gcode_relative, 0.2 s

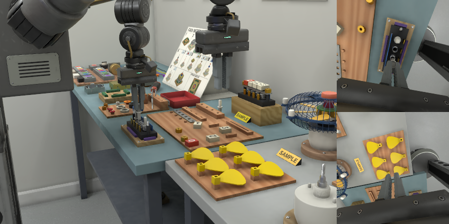R 450 -351 1073, 0 0 -100, -100 -7 0, 8. L 332 1 945, 0 0 -100, -100 -8 0, 7. Base. Camera 69 -1175 1274, 28 92 -28, 95 -30 -3

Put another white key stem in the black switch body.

T1 G91 G1 X0.0 Y0.0 Z0.0 A0.0 B0.0 C0.0 S9.1
T2 G91 G1 X-0.2 Y0.8 Z-8.2 A0.0 B0.0 C0.0 S0.0
